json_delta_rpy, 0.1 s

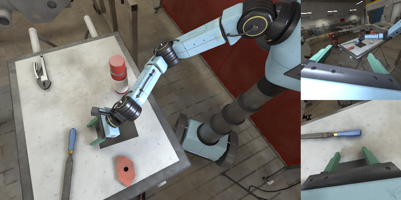R 459 -653 1049, 48 -60 -64, -78 -63 0, 68. L 398 94 1336, 19 -98 -7, -92 -15 -37, 110. Camera 577 -405 1714, -46 -11 -88, -33 94 6

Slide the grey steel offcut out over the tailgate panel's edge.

{"right": {"position": {"x": -6.7, "y": 8.6, "z": 0.0}, "rotation": {"roll": -0.3, "pitch": 0.2, "yaw": -0.5}}}
